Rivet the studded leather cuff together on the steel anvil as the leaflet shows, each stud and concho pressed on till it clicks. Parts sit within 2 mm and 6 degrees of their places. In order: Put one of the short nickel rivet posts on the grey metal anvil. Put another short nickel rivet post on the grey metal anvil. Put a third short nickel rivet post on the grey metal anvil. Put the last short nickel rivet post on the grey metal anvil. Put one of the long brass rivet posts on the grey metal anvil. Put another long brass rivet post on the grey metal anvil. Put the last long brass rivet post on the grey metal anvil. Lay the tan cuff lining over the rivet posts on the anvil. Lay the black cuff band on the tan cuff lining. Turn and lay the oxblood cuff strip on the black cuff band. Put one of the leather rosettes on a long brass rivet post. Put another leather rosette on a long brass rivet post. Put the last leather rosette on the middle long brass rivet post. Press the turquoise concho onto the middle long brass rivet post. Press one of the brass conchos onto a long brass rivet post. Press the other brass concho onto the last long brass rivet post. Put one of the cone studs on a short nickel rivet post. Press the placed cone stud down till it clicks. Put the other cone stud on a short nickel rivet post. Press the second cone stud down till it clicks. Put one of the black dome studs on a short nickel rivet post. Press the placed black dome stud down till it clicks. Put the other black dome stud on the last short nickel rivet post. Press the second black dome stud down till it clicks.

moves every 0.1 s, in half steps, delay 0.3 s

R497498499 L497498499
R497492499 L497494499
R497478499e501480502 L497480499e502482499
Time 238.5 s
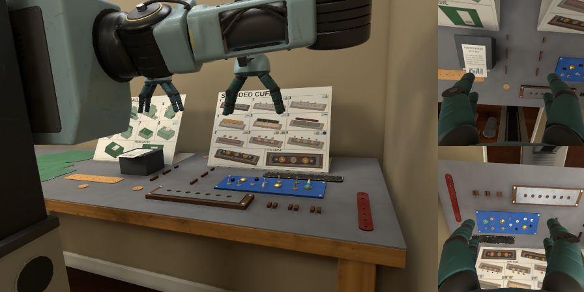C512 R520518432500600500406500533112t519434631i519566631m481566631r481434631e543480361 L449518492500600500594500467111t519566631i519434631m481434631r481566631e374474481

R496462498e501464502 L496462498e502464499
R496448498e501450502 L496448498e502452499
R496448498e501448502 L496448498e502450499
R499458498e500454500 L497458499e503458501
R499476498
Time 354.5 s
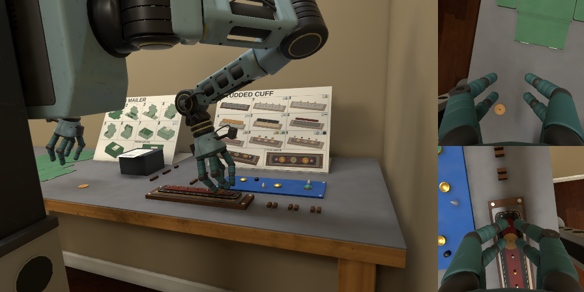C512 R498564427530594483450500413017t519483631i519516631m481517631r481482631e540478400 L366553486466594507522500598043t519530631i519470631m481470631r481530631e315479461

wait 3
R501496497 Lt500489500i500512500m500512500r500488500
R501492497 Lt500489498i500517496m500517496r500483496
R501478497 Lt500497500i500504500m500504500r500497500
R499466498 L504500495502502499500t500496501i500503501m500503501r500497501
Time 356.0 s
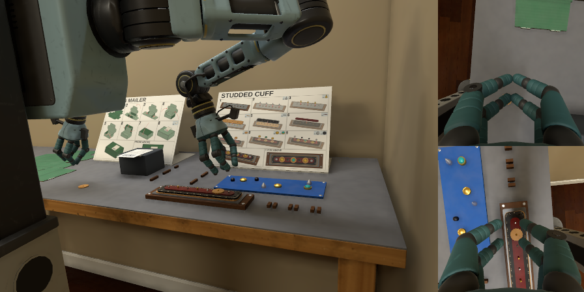C512 R502549434529595486458500409026t519479631i519521631m481521631r481479631e541471396 L377556478467594512535500594005t519513629i519491628m481490628r481510629e323483468

R557496634504448507500 L501516497
R556498632504450507500 L499510498
R551500621504452507500
R544500607505458504500
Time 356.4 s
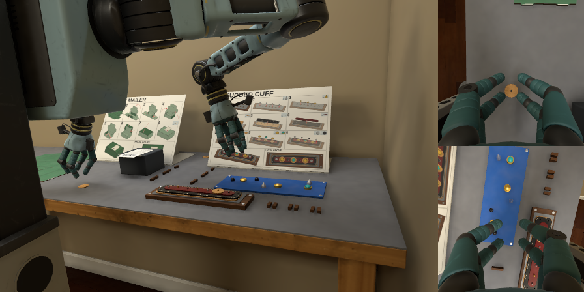C512 R510546455528596494485498401026t519479631i519521631m481521631r481479631e539469402 L380563475468594513539500592019t519518631i519482631m481483631r481518631e326486470

R532500579504468502500
R522500555504478502500
R512500528503488501500
hold
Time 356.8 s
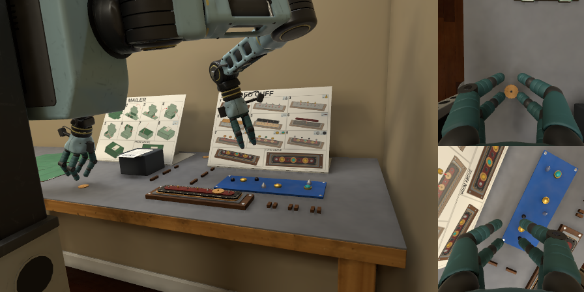C512 R519546476525597501511499401026t519479631i519521631m481521631r481479631e536470409 L380564475468594513539500592019t519518631i519482631m481483631r481518631e326486470

hold
hold
hold
L499504498
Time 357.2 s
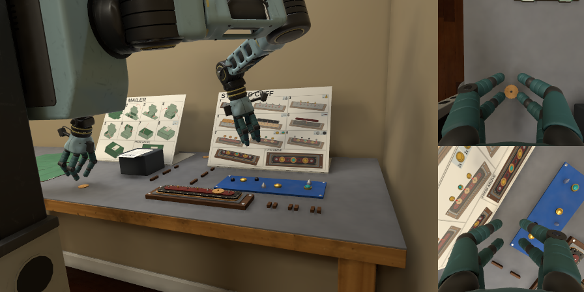C512 R521546481524597504518500402026t519479631i519521631m481521631r481479631e535470410 L380564475469594513538500592019t519518631i519482631m481483631r481518631e326486470

L502512499
L502522499
L502528499
L500526500
L499522498
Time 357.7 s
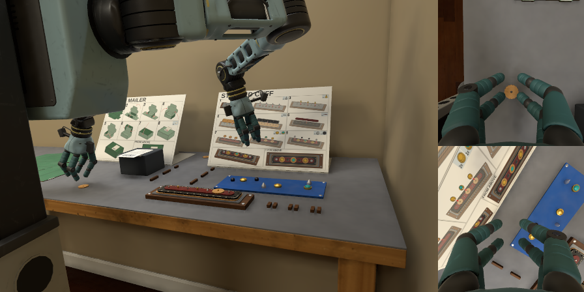C512 R521546481524597504518500402026t519479631i519521631m481521631r481479631e535470410 L380565475468594513538500592019t519518631i519482631m481483631r481518631e326487470

L499516498
L499512498
hold
hold
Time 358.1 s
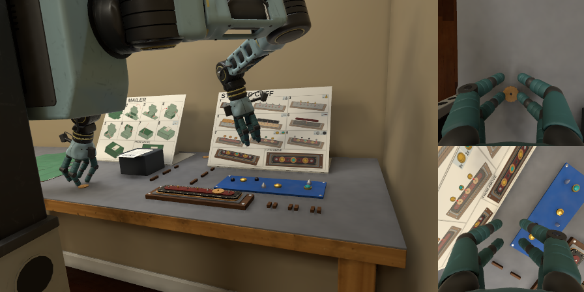C512 R521546481524597504518500402026t519479631i519521631m481521631r481479631e535470410 L380569475468594513538500592019t519518631i519482631m481482631r481518631e327489470

hold
hold
Lm500499500
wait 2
Lt500495500i500505500m500504500r500495500
hold
Lt500495500i500505500m500504500
Lt500495500i500505500m500504500r500495500
